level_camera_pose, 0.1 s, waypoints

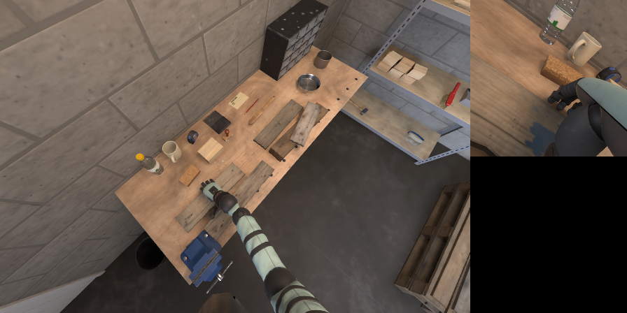R -129 936 142, -5 100 -2, -72 -2 69, 96, tips 15 -16 121, 26 109 122, 5 109 123, -16 109 120, -40 105 101. Base. Camera 953, 0 93 36, 100 0 0
R468734285495600498428498569096t500500500i500500500m500500500r500500500l500500500 B500500500

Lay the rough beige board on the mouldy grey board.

R468734286495600498428498569084t500504502i499486504m500486502r501486501l503490506
